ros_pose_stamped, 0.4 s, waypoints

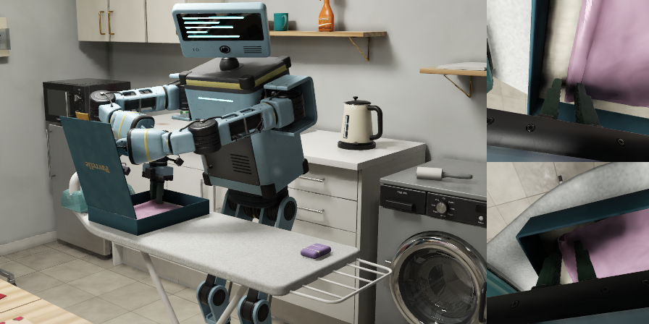R 348 -85 903, 12 0 -99, -1 100 0, 20. L 561 -77 905, 13 1 -99, -2 100 1, 20. Base. Camera 1825 1673 1516, -72 -66 -21, -67 74 -1
right_pose: {position: {x: 0.3484, y: -0.0848, z: 0.9029}, orientation: {x: -0.004, y: 0.998, z: 0.002, w: 0.060}}
right_gripper: {position: 0.0202}
left_pose: {position: {x: 0.5607, y: -0.0770, z: 0.9046}, orientation: {x: -0.008, y: 0.998, z: 0.005, w: 0.065}}
left_gripper: {position: 0.0201}
base: {forward: 0.0000, left: 0.0000, turn_left: 0.000}

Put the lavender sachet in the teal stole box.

right_pose: {position: {x: 0.3491, y: -0.0829, z: 0.9370}, orientation: {x: -0.004, y: 0.998, z: -0.002, w: 0.056}}
right_gripper: {position: 0.0232}
left_pose: {position: {x: 0.5603, y: -0.0740, z: 0.9375}, orientation: {x: -0.008, y: 0.998, z: 0.005, w: 0.064}}
left_gripper: {position: 0.0241}
base: {forward: 0.0000, left: -0.0002, turn_left: 0.000}
